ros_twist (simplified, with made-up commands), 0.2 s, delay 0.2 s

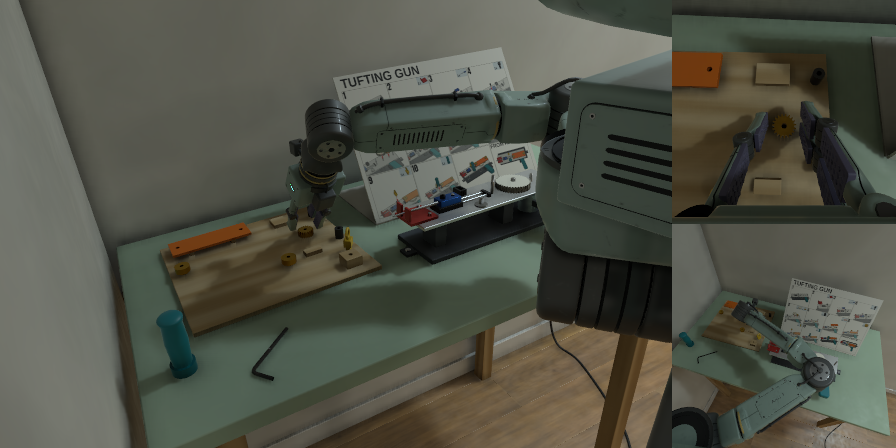R 790 -20 45, 57 -7 -82, -12 -99 0, 37. Base. Camera 58 382 457, 75 -48 -46, -58 -81 -9

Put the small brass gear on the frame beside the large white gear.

twist: {linear: {x: 0.000, y: 0.000, z: 0.000}, angular: {x: 0.00, y: 0.00, z: 0.00}}
gripper: {position: 0.037}
cmd_vel: {linear: {x: 0.000, y: 0.000}, angular: {z: 0.00}}
